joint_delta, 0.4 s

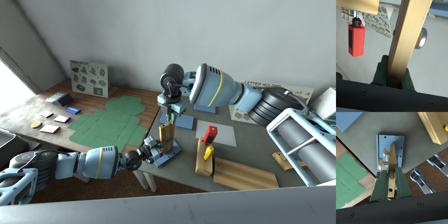R joints 96 17 -79 92 -97 99 -64, 464 -37 1037, 1 0 -100, -67 -74 0, 15. L joints 68 30 -106 92 -94 -35 -28, 458 -28 894, 52 -85 2, 85 52 0, 16. Torso joints 495. Base. Head -3 45. Camera 125 -4 1422, 71 -4 -70, -5 -100 0

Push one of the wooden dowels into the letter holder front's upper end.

R508499505499509508501500 L500499500499500501500484 B500500500
